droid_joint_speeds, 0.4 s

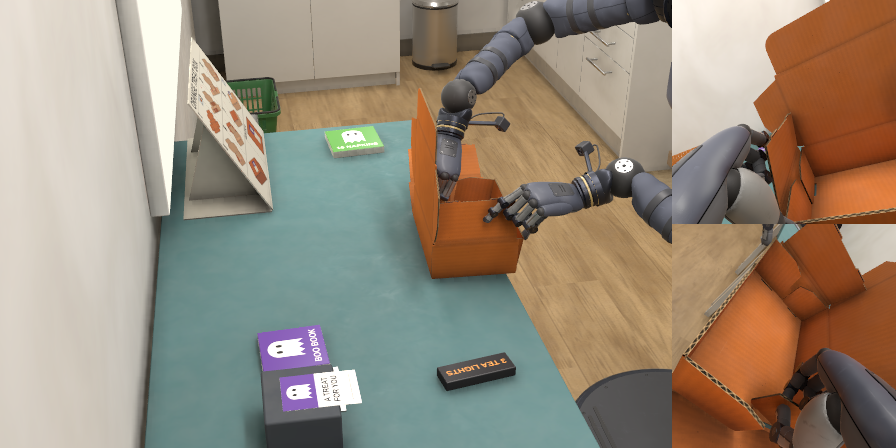R joints 61 45 -83 91 81 -38 -43, 558 -136 39, 26 -5 -96, 19 98 0, 0, tips 19 37 105, 19 51 107, 7 45 63, -10 43 56, -22 42 51. L joints 9 28 -56 124 -44 -72 86, 470 82 100, 61 -14 -78, -78 -26 -56, 58, tips 14 3 124, 15 -96 125, 6 -44 74, -10 -40 66, -21 -39 59. Torso joints 746. Base. Camera 875 1506 952, -5 -87 -50, -100 8 -4

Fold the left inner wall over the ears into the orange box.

[-0.02, -0.01, 0.00, -0.03, 0.01, 0.02, -0.03, 0.99, 0.000, 0.000, 0.000, 0.000, 0.000, 0.000, 0.000, 0.000, 0.000, 0.000, 0.000, 0.000, 0.000, 0.000, 0.000, 0.04, 0.05, 0.02, -0.01, 0.08, 0.09, -0.01, 0.42, 0.000, 0.000, 0.000, -0.001, 0.002, 0.003, 0.000, 0.000, 0.000, 0.000, 0.000, 0.000, 0.000, 0.000, 0.000, 0.000, 0.000, 0.000, 0.000]
